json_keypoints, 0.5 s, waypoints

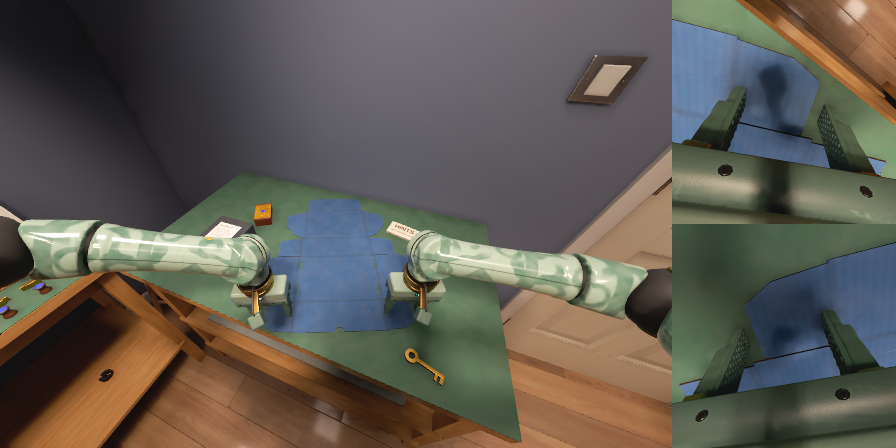R 428 -172 15, 1 6 -100, -1 100 6, 66. L 425 145 15, 0 -6 -100, -1 100 -6, 66. Base. Camera 164 -2 541, 74 -2 -68, -2 -100 0
{"right": {"points": [426.7, -179.4, 134.4, 428.2, -215.2, 12.0, 427.4, -128.9, 17.3]}, "left": {"points": [424.5, 152.8, 134.5, 424.3, 187.7, 12.0, 425.0, 102.2, 17.5]}, "base": [0.0, 0.0, 0.000]}

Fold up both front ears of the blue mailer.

{"right": {"points": [425.4, -169.0, 134.3, 426.2, -203.1, 11.4, 425.9, -116.9, 17.9]}, "left": {"points": [425.7, 143.8, 134.3, 423.9, 175.6, 10.9, 424.9, 90.4, 18.6]}, "base": [0.2, -0.3, 0.000]}
